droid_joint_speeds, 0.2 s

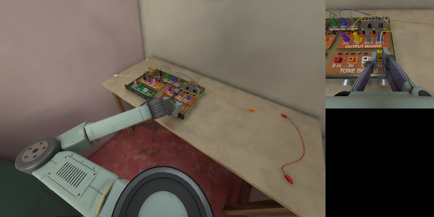R joints -75 83 93 141 131 48 -42, 697 -95 72, 67 -47 -57, -59 -81 -2, 12. Torso joints 621. Base. Camera 235 0 548, 67 0 -75, 0 -100 0

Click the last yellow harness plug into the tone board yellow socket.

[-0.01, -0.06, 0.08, -0.01, 0.10, -0.01, 0.01, 1.00, 0.000, 0.000, 0.000, 0.00]
